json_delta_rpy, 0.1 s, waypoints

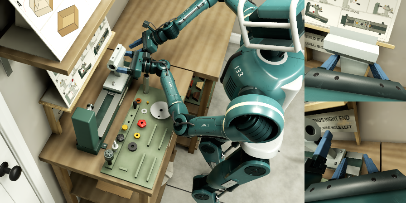R 571 -223 129, 78 24 -57, 29 -96 0, 50. L 612 -102 180, 100 8 5, 8 -100 0, 85. Base. Camera 257 904 1324, 11 -58 -80, -97 -23 4

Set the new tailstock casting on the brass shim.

{"right": {"position": {"x": -0.2, "y": 0.4, "z": 0.6}}, "left": {"position": {"x": -0.3, "y": 3.5, "z": -3.2}, "rotation": {"roll": 0.4, "pitch": 0.7, "yaw": 0.2}, "grip": 0.80}, "base": {"forward": -0.2, "left": -0.2, "turn_left": 0.0}}
